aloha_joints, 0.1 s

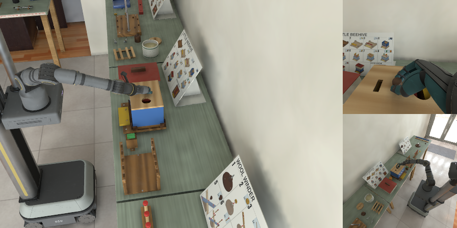R joints 54 54 51 84 13 21 -10, 639 -55 195, 17 67 -72, 96 -27 -2, 16, tips 13 24 105, 18 52 106, 4 52 105. Torso joints 584. Base. Camera 544 -1462 1350, 12 72 -69, 99 -17 0
[0.942, 0.941, 0.886, 1.464, 0.223, 0.371, -0.174, 0.20, 0.013, 0.024, 0.105, 0.018, 0.052, 0.106, 0.004, 0.052, 0.105, 0.584, 0.000, 0.000, 0.000]

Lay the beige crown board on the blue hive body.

[0.953, 0.942, 0.896, 1.477, 0.224, 0.362, -0.184, 0.01, 0.015, 0.041, 0.099, 0.017, 0.040, 0.101, 0.003, 0.048, 0.103, 0.584, 0.000, 0.000, 0.000]
